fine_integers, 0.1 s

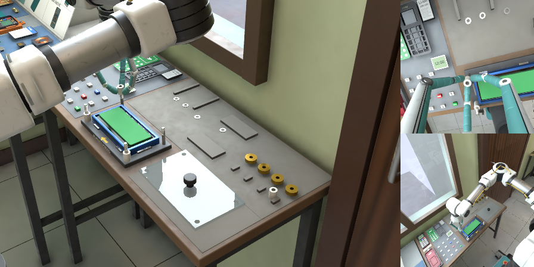R 470 177 69, 4 7 -100, -63 -77 -8, 13, tips 0 -12 199, 12 7 199, -10 6 200. Base. Camera 42 -926 782, 42 69 -59, 86 -51 1
47007,17692,6873,-28877,10218,-293,1257,0,-1242,19871,1177,683,19909,-1029,622,19965,0,0,0

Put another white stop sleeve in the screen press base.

47077,17699,4732,-28876,10221,-292,0,0,-918,19771,620,371,19707,-500,361,19803,5,8,0
